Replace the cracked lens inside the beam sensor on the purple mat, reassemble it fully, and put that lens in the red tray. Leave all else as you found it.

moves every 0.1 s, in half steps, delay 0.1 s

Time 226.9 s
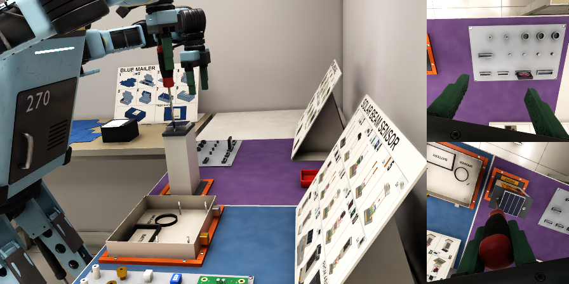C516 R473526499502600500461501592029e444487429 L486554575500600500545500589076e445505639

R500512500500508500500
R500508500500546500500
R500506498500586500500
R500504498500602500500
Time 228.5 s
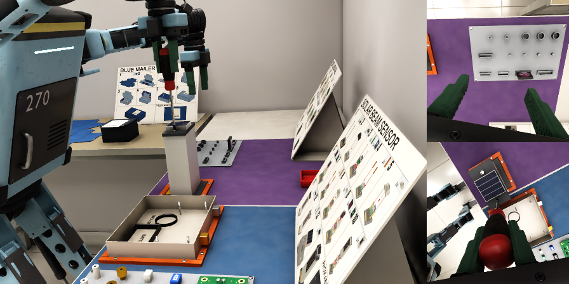C516 R473528499499600498584500446029e440474431 L486554575500600500545500589076e445505639

R500504500500604500500
R500504500500606500500
R502504502500608500500
R502504502500606500500e484470509
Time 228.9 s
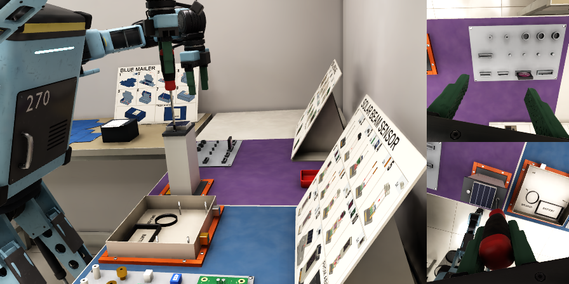C516 R473528499498600500521500402029e438470431 L486554575500600500545500589076e445505639

R502504502500606500500
R500506502500606500500
R500506502500606500500
R502506500500606500500
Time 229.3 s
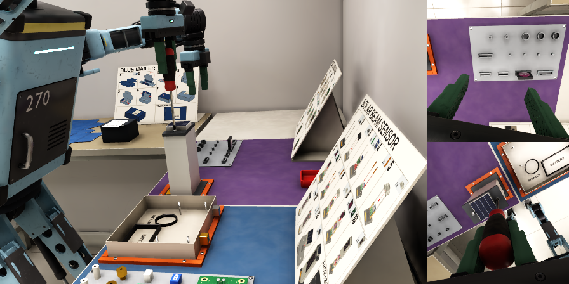C516 R473528499498600502444500417029e434464433 L486554575500600500545500589076e445505639

R502506500500600500500e479466519
R502506500498566500500
hold
R500506500500504498500
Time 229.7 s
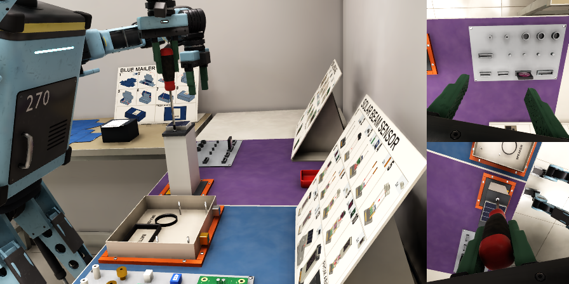C516 R473527499499600502404500471029e430458436 L486554575500600500545500589076e445505639

hold
R502506500500500500500
hold
hold
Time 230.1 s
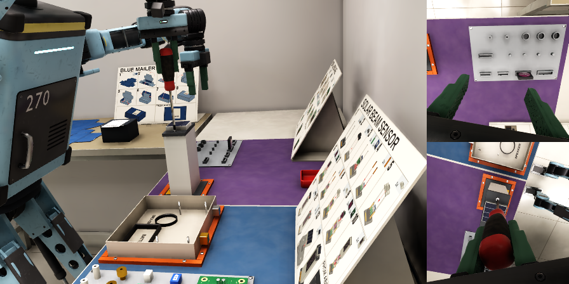C516 R473527499500600502404500473029e430457436 L486554575500600500545500589076e445505639

R500494500
R500486500500492498500
R500484500500454498500
R498492500500414500500
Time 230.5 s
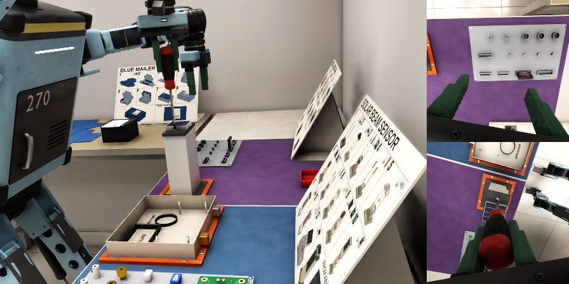C516 R473527499500600502404500473029e430457436 L486554575500600500545500589076e445505639

R500498498500398500500
R502498498500394500500
R500498500500394500500
R500500500500396500500e516526493
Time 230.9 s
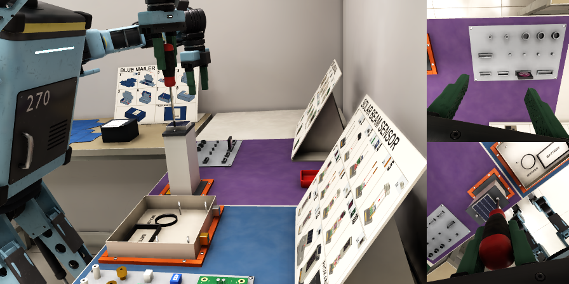C516 R473525499499600502439500421029e434463433 L486554575500600500545500589076e445505639

R500500500500396498500
R500500500500394500500
R498502500500394500500
R500500500500394500500e512524497
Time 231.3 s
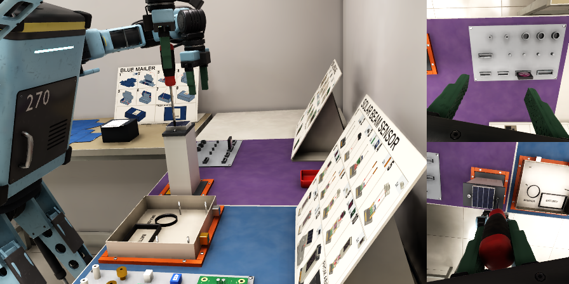C516 R473525499498600500525500403029e438469431 L486554575500600500545500589076e445505639

R500500500500394500500
R500500500500394500500
R500498500500396500500e508518498
R500500500500396500500
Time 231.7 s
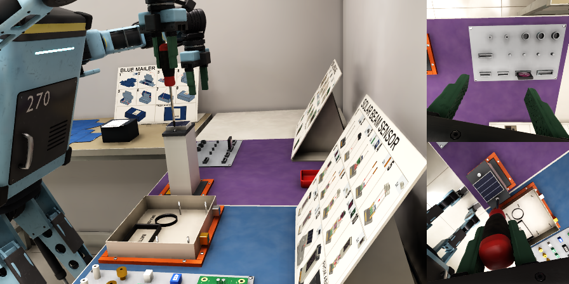C516 R473525499499600498587500451029e440475431 L486554575500600500545500589076e445505639

R500500500500394500500
R500500500500394500500
R500502500500394500500e506518496
R500500500500396500500
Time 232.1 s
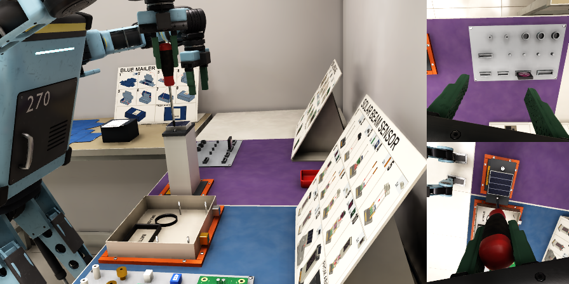C516 R473525499500600498598500519029e442480430 L486554575500600500545500589076e445505639

R500500500500394500500
R502502500500394500500
R500500500500394500500e504516496
R500502500500394500500
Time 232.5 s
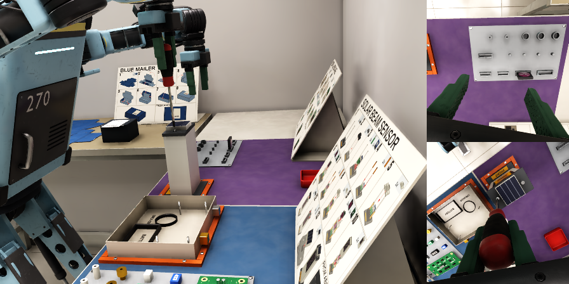C516 R473525499502600499545500589029e444485430 L486554575500600500545500589076e445505639

R500502502500394498500
R500504500500402500500
R500502500500440500500
R500506500500480500500
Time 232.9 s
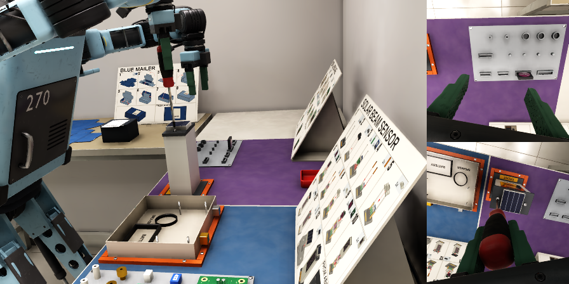C516 R473526499502600500468500595029e445489429 L486554575500600500545500589076e445505639

R500510500
R500512500500508500500
R500510500500544500500
R500506500500584500500e496484500
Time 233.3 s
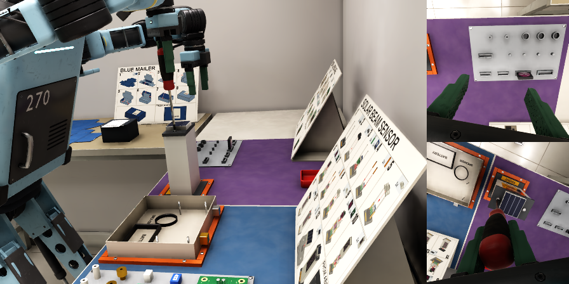C516 R473528499502600501462500593029e445490429 L486554575500600500545500589076e445505639

R500504500500602500500
R500504500500606502500
R500504500500606502500
R500504500500608500500e494480502
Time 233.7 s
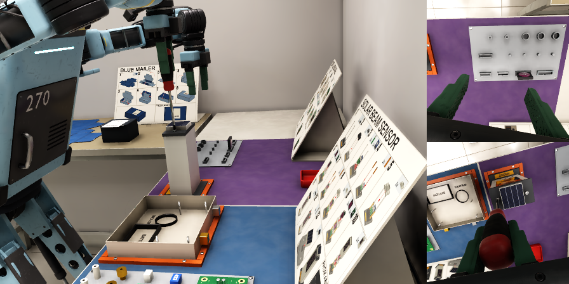C516 R473528499502600499531500595029e444487429 L486554575500600500545500589076e445505639

R500504500500608500500
R500504500500608500500
R500504500500606502500
R500504500500606500500e492478500
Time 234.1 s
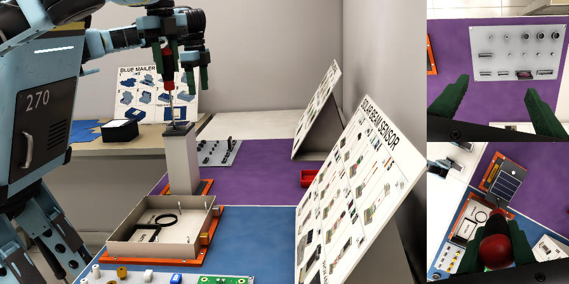C516 R473528499501600498591500543029e443483430 L486554575500600500545500589076e445505639

R500504500500606500500
R500504500500606500500
R500504502500606500500
R500504502500606500500e490478500
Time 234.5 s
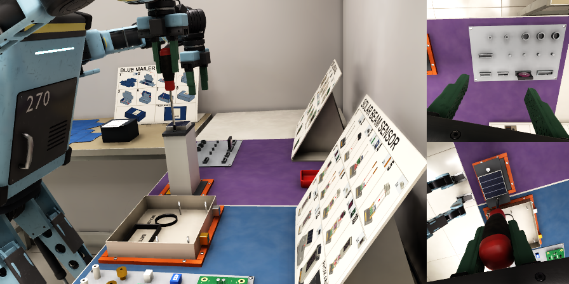C516 R473528499499600498593500464029e442478430 L486554575500600500545500589076e445505639

R500504502500606500500
R500504502500608500500
R500504500500608500500e486472503
R500504500500606500500
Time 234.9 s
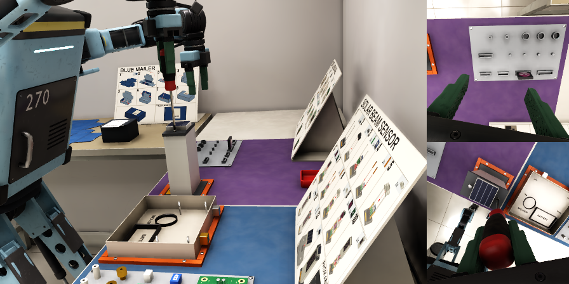C516 R473528499498600499538500407029e439473431 L486554575500600500545500589076e445505639

R502504502500606500500
R502504502500604500500
R502504502500604500500
R502504500500606500500
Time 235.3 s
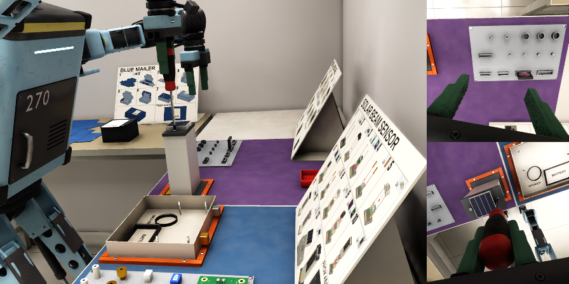C516 R473528499498600501459500409029e436467431 L486554575500600500545500589076e445505639

R500504500498606500500e479464515
R500506502498598500500
R500506500498562498500
hold
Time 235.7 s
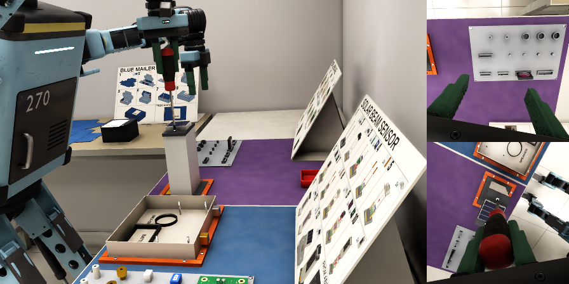C516 R473528499499600502407500464029e432461434 L486554575500600500545500589076e445505639

R502504500500502500500
hold
hold
R500494500
